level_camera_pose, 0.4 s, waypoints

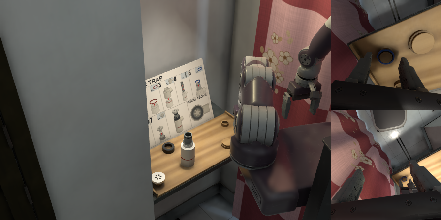R 443 850 1088, 0 100 0, -98 0 -21, 94. L 311 1122 1321, 0 100 0, -100 0 -3, 56. Base. Camera 1182, -2 61 80, 100 2 0
R611713522500600500402500479094 L578780580500600500400500497056 B500500500

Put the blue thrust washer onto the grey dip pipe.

R611712522500600500402500479094 L578788581500600501400500496056
